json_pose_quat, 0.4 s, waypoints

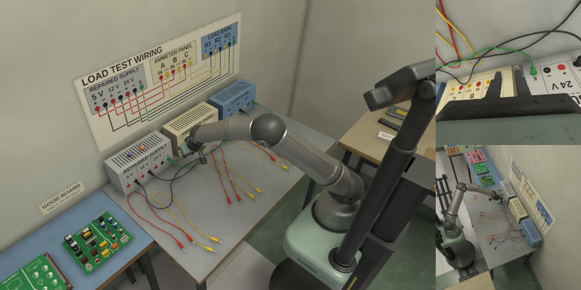R 670 157 903, 49 -12 -86, 24 97 0, 25. Base. Camera -112 799 1868, 51 -54 -67, -73 -68 -1
{"arm": {"position": [0.670, 0.157, 0.903], "rotation": [0.260, 0.117, 0.958, -0.031], "gripper": 0.025}, "base": [0.000, 0.000, 0.000]}

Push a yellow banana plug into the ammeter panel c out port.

{"arm": {"position": [0.592, 0.077, 0.913], "rotation": [0.233, 0.428, 0.865, -0.117]}}
